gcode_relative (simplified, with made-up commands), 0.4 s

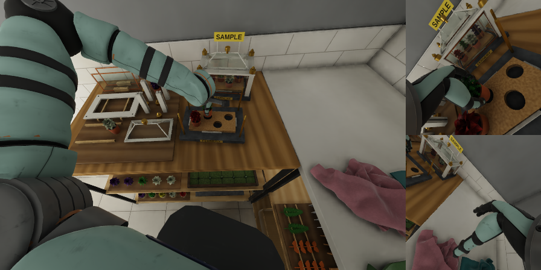R 427 -300 287, 0 0 -100, 98 20 0, 81, tips 13 -10 103, 18 89 104, 3 90 105. L 530 168 77, 0 0 -100, -97 -25 0, 31, tips 13 -17 104, 21 -60 105, 6 -61 105. Base. Head 20 47. Camera 157 26 491, 50 24 -83, 34 -94 -6

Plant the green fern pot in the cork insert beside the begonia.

T2 G91 G1 X0.5 Y0.9 Z-2.7 A0.0 B0.0 C0.0 S15.9
